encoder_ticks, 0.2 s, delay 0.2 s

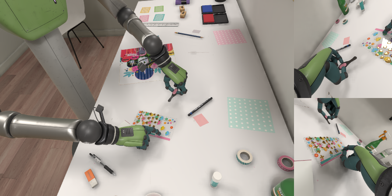R joints 27 27 -45 76 59 -31 -27, 590 -97 -5, 18 19 -96, 69 68 26, 0, tips 33 78 94, 29 109 122, 5 40 64, -10 38 59, -22 37 55. L joints 25 21 -37 89 10 -66 37, 586 146 34, 0 0 -100, -100 1 0, 5, tips 18 -32 106, 18 -60 108, 6 -45 64, -10 -43 57, -22 -42 51. Camera 858 -326 621, -46 49 -74, 81 57 -12
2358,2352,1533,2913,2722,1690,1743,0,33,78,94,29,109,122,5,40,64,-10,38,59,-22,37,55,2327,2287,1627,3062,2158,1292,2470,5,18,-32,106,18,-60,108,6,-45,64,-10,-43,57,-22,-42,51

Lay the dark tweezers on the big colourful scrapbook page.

2405,2290,1536,2872,2655,1662,1804,0,33,78,95,29,109,122,5,40,64,-10,37,60,-22,37,55,2200,2421,1668,3259,2188,1270,2500,0,17,-35,104,19,-55,106,6,-45,63,-11,-43,55,-22,-42,51
